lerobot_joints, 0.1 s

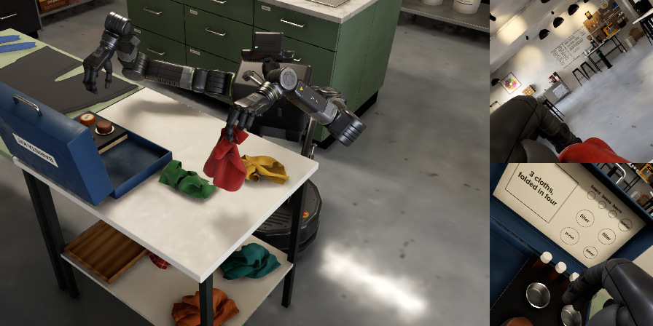R joints 151 81 -72 94 76 -106 24, 476 -527 202, 10 -4 -99, 93 -34 11, 40, tips 15 20 124, 23 74 126, 6 74 125, -10 40 66, -21 39 60. L joints 129 19 -57 77 57 -69 32, 717 15 278, 52 -24 -82, -74 35 -57, 0, tips 14 -35 125, 24 -49 125, 7 -51 127, -10 -43 56, -22 -42 51. Torso joints 52. Base. Camera 1781 335 1044, -77 -20 -61, -28 96 3
{"right_j1.pos": 150.8, "right_j2.pos": 80.6, "right_j3.pos": -72.2, "right_j4.pos": 93.6, "right_j5.pos": 76.4, "right_j6.pos": -105.8, "right_j7.pos": 24.2, "right_grip.pos": 41, "right_thumb_x.pos": 14.9, "right_thumb_y.pos": 19.6, "right_thumb_z.pos": 124.2, "right_index_x.pos": 23.2, "right_index_y.pos": 74.4, "right_index_z.pos": 125.7, "right_middle_x.pos": 6.1, "right_middle_y.pos": 74.3, "right_middle_z.pos": 125.4, "right_ring_x.pos": -9.6, "right_ring_y.pos": 40.1, "right_ring_z.pos": 65.6, "right_little_x.pos": -21.5, "right_little_y.pos": 39.2, "right_little_z.pos": 59.7, "left_j1.pos": 129.2, "left_j2.pos": 19.3, "left_j3.pos": -57.4, "left_j4.pos": 77.2, "left_j5.pos": 56.9, "left_j6.pos": -68.5, "left_j7.pos": 32.4, "left_grip.pos": 0, "left_thumb_x.pos": 13.8, "left_thumb_y.pos": -35.0, "left_thumb_z.pos": 124.6, "left_index_x.pos": 24.4, "left_index_y.pos": -48.7, "left_index_z.pos": 125.2, "left_middle_x.pos": 7.1, "left_middle_y.pos": -51.3, "left_middle_z.pos": 126.5, "left_ring_x.pos": -10.2, "left_ring_y.pos": -43.1, "left_ring_z.pos": 56.0, "left_little_x.pos": -22.1, "left_little_y.pos": -41.9, "left_little_z.pos": 51.0, "t1.pos": 52.4, "forward.pos": 0.0, "left.pos": 0.0, "turn_left.pos": 0.0}

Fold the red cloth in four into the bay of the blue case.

{"right_j1.pos": 150.8, "right_j2.pos": 80.6, "right_j3.pos": -72.2, "right_j4.pos": 93.6, "right_j5.pos": 76.4, "right_j6.pos": -105.8, "right_j7.pos": 24.2, "right_grip.pos": 42, "right_thumb_x.pos": 14.8, "right_thumb_y.pos": 19.7, "right_thumb_z.pos": 124.2, "right_index_x.pos": 23.1, "right_index_y.pos": 75.2, "right_index_z.pos": 125.0, "right_middle_x.pos": 6.1, "right_middle_y.pos": 74.1, "right_middle_z.pos": 124.7, "right_ring_x.pos": -9.6, "right_ring_y.pos": 40.0, "right_ring_z.pos": 65.6, "right_little_x.pos": -21.3, "right_little_y.pos": 39.3, "right_little_z.pos": 59.8, "left_j1.pos": 129.1, "left_j2.pos": 19.4, "left_j3.pos": -57.4, "left_j4.pos": 77.2, "left_j5.pos": 56.9, "left_j6.pos": -68.5, "left_j7.pos": 32.4, "left_grip.pos": 0, "left_thumb_x.pos": 20.3, "left_thumb_y.pos": -76.9, "left_thumb_z.pos": 101.7, "left_index_x.pos": 16.2, "left_index_y.pos": -27.8, "left_index_z.pos": 113.9, "left_middle_x.pos": 3.2, "left_middle_y.pos": -29.1, "left_middle_z.pos": 112.2, "left_ring_x.pos": -10.4, "left_ring_y.pos": -43.4, "left_ring_z.pos": 55.8, "left_little_x.pos": -21.7, "left_little_y.pos": -41.9, "left_little_z.pos": 51.0, "t1.pos": 52.4, "forward.pos": -0.1, "left.pos": 0.0, "turn_left.pos": 0.0}
